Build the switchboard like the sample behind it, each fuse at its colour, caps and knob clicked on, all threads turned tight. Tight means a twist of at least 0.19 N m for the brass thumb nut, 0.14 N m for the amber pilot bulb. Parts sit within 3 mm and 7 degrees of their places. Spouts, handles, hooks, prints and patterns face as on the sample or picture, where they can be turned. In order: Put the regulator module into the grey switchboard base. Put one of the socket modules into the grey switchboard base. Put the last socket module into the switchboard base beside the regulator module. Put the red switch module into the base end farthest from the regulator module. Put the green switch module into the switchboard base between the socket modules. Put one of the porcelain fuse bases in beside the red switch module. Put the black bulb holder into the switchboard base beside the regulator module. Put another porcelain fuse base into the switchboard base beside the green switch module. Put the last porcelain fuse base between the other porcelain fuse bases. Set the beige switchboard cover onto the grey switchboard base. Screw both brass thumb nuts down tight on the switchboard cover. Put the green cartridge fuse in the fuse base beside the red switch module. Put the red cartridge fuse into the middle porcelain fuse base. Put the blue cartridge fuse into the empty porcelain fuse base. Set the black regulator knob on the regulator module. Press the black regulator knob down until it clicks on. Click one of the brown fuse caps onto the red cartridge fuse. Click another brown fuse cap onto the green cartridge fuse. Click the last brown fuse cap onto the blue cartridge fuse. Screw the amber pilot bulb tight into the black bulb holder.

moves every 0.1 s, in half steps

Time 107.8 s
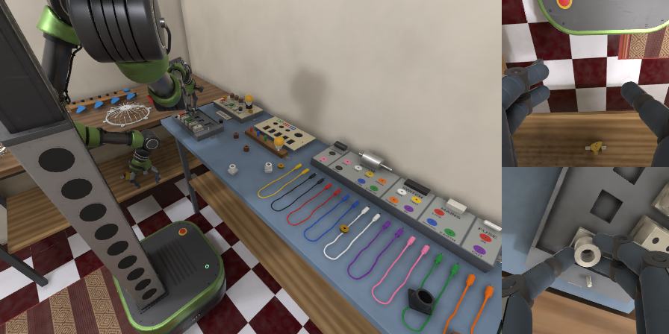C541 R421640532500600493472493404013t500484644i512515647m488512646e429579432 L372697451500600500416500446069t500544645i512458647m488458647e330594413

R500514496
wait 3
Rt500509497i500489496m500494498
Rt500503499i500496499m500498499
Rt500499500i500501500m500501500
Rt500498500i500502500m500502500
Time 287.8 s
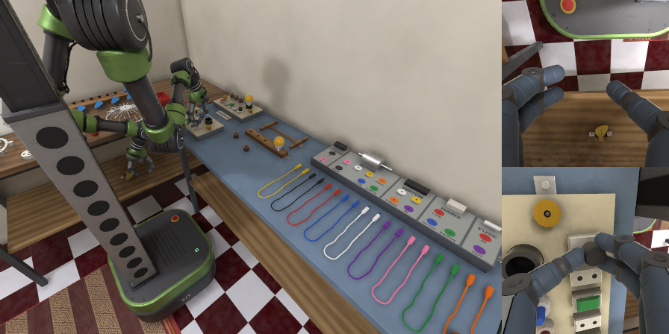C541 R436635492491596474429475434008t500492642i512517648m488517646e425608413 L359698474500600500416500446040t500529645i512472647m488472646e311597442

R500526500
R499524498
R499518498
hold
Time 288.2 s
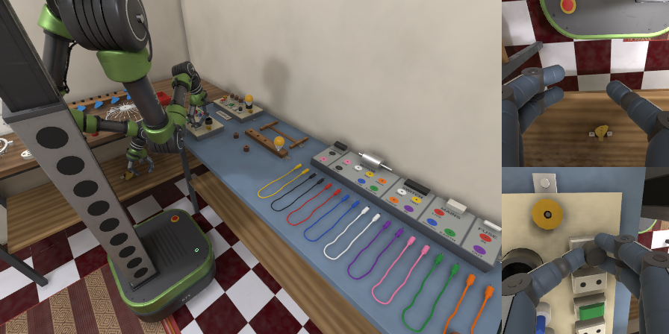C541 R437638492490596474430475434007t500493642i512517648m488517646e425608412 L359698474500600500416500446040t500529645i512472647m488472646e311597442

hold
Rt500523486i500475489m500477490
Rt500525484i500472487m500474489
Rt500528482i500469486m500472487
Ri500469485
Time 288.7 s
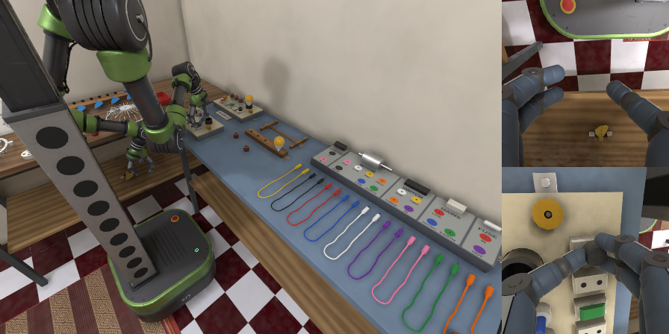C541 R437638492490596474429475434007t500494641i512517648m488518647e425608412 L359698474500600500416500446040t500529645i512472647m488472646e311597442

Rt500526483
R499502496502500499500t500519489i500477490m500479491
R498500494509500496500t500506497i500493498m500494498
R497496493519500495500t500499500i500501500m500501500
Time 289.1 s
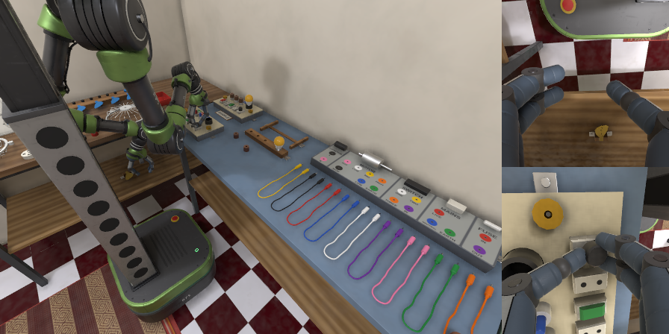C541 R437638492491597476429477433009t500493641i512518648m488519647e425608411 L359698474500600500416500446040t500529645i512472647m488472646e311597442

R495494491529500491500t500498500i500502500m500502500
R494492490533500491500t500497500i500503500m500502500
R491494488531500490500t500496500i500504499m500503499
R491494488527500492500t500482503i500512499m500513500
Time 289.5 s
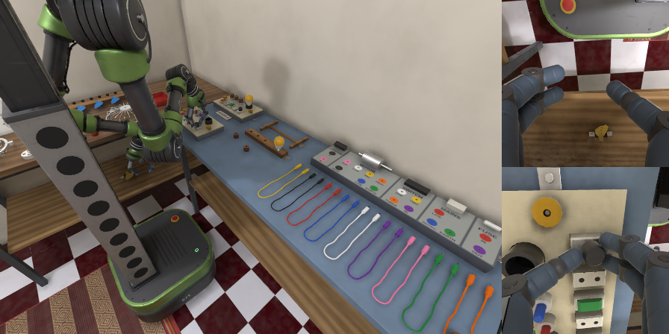C541 R436637491496600492429491431017t500488641i512523648m488522647e424611403 L359698474500600500416500446040t500529645i512472647m488472646e311597442

R492496490521500494500t500469503i500518498m500520499
R495496493517500495500t500475503i500514499m500514500
R495494493513500495500t500487501
R492492490510500494500
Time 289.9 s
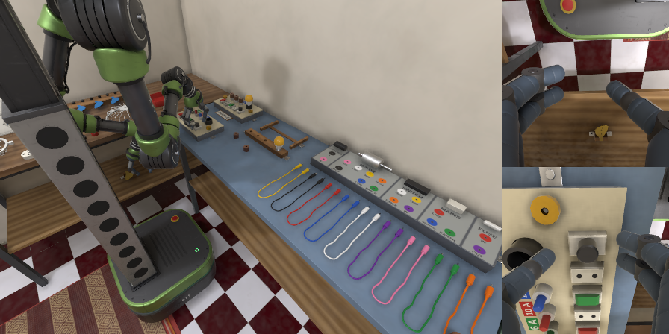C541 R435636491499600501428500430059t500462645i512538647m488538647e424612396 L359698474500600500416500446040t500529645i512472647m488472646e311597442

R489490487510500492500
R483490483510500487500
R479492478513500484500
R476494477516500481500
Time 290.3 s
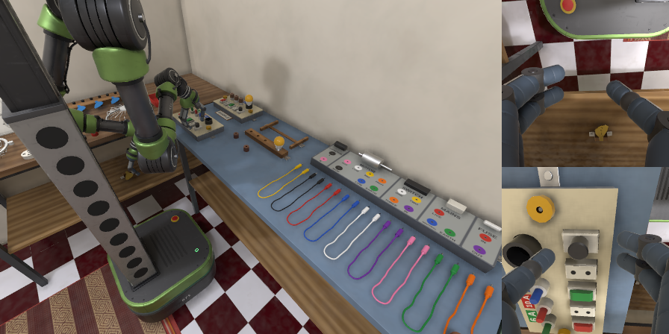C541 R433634489506600507429509430059t500462645i512538647m488538647e424612392 L359698474500600500416500446040t500529645i512472647m488472646e311597442

R475496475516500481500
R475500473516500481500
R475504475517500483500
R479508478515500483500
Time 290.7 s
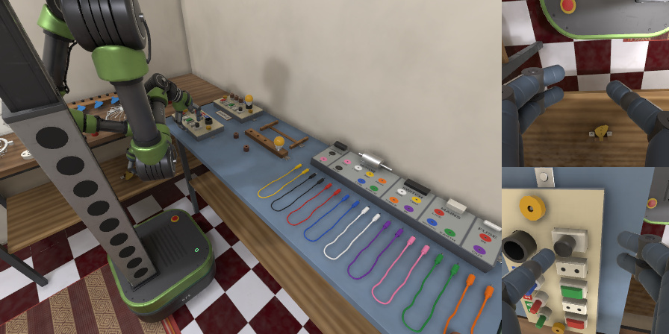C541 R430634485516597516430523432059t500462645i512538647m488538647e425612384 L359698474500600500416500446040t500529645i512472647m488472646e311597442

R483510483512500487500
R487510488507500491500
hold
hold
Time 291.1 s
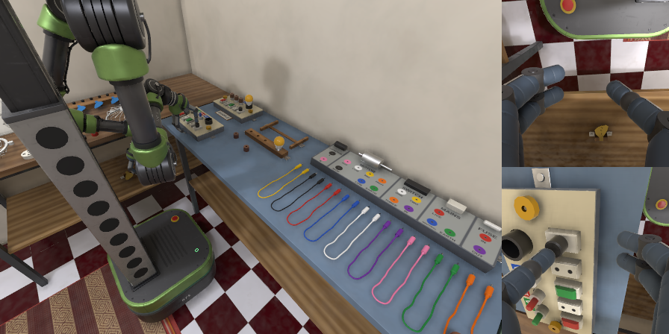C541 R428635484521596520432529433059t500462645i512538647m488538647e426612380 L359698474500600500416500446040t500529645i512472647m488472646e311597442

R499504496502500499500
R499502496
hold
hold
R497504499
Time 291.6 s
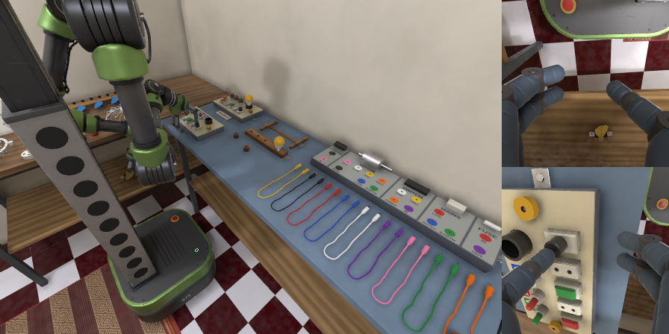C541 R428635484521596521432529433059t500462645i512538647m488538647e426612380 L359698474500600500416500446040t500529645i512472647m488472646e311597442

R497508499
R499514498
R499518496
R499524496
